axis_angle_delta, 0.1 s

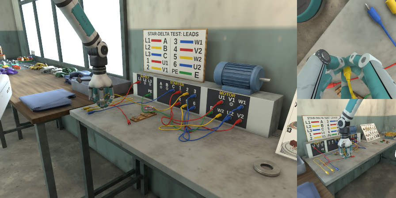R 497 292 69, 0 0 -100, 99 12 0, 7, tips 0 -9 140, 8 -3 145, 8 9 143, -9 11 144, -9 -5 144. Camera 290 -667 403, 40 86 -31, 91 -42 -1

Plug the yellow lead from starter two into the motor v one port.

position: 0.2 0.1 0.6; rotation: 0.44 -0.34 -0.83 0.6; gripper: 0.0; thumb: 0.0 1.2 -0.9; index: -3.1 0.8 -2.7; middle: -1.7 -1.8 -1.8; ring: 1.9 -2.0 -2.0; little: 2.8 1.5 -2.6
